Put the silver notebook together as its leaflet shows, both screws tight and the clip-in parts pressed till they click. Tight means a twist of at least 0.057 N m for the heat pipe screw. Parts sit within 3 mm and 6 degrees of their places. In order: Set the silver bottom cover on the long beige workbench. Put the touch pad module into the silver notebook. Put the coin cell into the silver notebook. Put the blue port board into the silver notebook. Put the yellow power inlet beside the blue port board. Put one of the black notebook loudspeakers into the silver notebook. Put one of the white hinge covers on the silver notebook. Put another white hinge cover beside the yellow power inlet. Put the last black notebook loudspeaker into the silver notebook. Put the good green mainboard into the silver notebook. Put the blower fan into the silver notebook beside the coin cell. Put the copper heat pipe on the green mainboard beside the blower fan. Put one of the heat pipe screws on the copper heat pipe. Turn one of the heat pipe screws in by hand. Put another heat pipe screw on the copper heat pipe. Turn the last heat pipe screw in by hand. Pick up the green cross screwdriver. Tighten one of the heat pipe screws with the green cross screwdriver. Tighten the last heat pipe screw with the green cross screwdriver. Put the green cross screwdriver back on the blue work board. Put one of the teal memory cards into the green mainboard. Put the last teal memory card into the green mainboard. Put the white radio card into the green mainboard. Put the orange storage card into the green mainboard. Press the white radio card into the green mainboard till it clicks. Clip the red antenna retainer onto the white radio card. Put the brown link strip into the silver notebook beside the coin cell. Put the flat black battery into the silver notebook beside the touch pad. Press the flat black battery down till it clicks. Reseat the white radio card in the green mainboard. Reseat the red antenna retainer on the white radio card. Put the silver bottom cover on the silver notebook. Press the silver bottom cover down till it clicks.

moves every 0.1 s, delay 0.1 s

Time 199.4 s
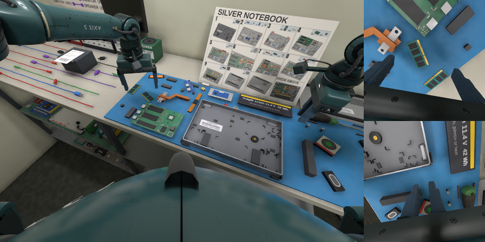C551 R596591321500600499541501591017e634537256 L463598368500600501401500487107e423523307 E500552

R500500500
hold
B500500494
B500500483
B500500469
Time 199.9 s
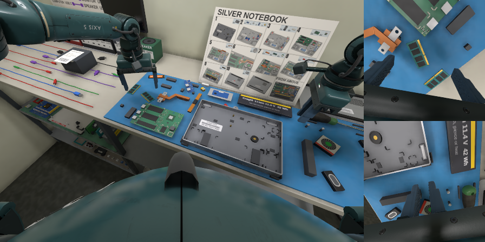C551 R596591321499600499541501591017e634537255 L463598368500600501401501487107e424523308 E500552

B500500455
B500500444
B500500436
B500500430
